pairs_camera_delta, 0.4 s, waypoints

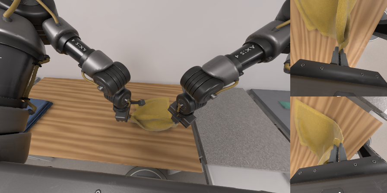R 160 129 506, 1 55 83, 62 65 -44, 4. L -96 109 525, 1 55 83, -10 83 -55, 3. Base. Head 5 48. Camera 828, 0 -67 -74

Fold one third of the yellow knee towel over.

R: position x=-4 y=+38 z=+1 rotation rx=-5.5 ry=-0.2 rz=-0.1 grip=-3 | L: position x=-3 y=+37 z=+1 rotation rx=-5.3 ry=-0.1 rz=+0.1 grip=-3 | base forward=+0 left=+0 turn_left=+0.0 | head pan=+0.1 tilt=+0.0
